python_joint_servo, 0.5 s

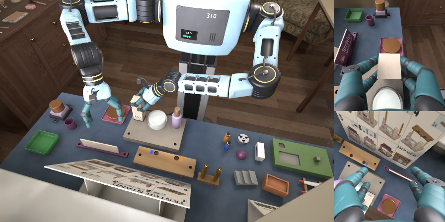R joints 97 67 -95 109 -92 70 -75, 524 -261 252, 32 17 -93, 46 -89 0, 89, tips 19 -53 131, 19 53 131, -19 53 131, -19 -53 131. L joints 74 6 -101 98 -113 36 -83, 334 -219 141, -1 -70 -72, -100 3 -1, 35, tips 18 26 130, 19 -26 130, -19 -26 131, -19 25 131. Torso joints 752. Base. Camera 870 44 792, -61 -15 -77, -23 97 0
right.servo_j([1.695, 1.169, -1.659, 1.894, -1.613, 1.215, -1.303])
right.gripper.move(0.089)
right.move_thumb(0.019, -0.053, 0.131)
right.move_index(0.019, 0.053, 0.131)
right.move_middle(-0.019, 0.053, 0.131)
right.move_ring(-0.019, -0.053, 0.131)
left.servo_j([1.298, 0.101, -1.768, 1.711, -1.975, 0.624, -1.455])
left.gripper.move(0.035)
left.move_thumb(0.018, 0.026, 0.130)
left.move_index(0.019, -0.026, 0.130)
left.move_middle(-0.019, -0.026, 0.131)
left.move_ring(-0.019, 0.025, 0.131)
torso.move(0.752)
base.move(0.000, 0.000, 0.000)

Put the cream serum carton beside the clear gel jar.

right.servo_j([1.695, 1.169, -1.659, 1.896, -1.615, 1.215, -1.302])
right.move_thumb(0.018, -0.053, 0.132)
right.move_index(0.019, 0.052, 0.131)
right.move_middle(-0.019, 0.052, 0.131)
left.servo_j([1.291, 0.097, -1.774, 1.696, -1.970, 0.615, -1.469])
left.gripper.move(0.020)
left.move_thumb(0.018, 0.009, 0.125)
left.move_index(0.019, 0.005, 0.118)
left.move_middle(-0.019, 0.004, 0.118)
left.move_ring(-0.019, -0.002, 0.120)
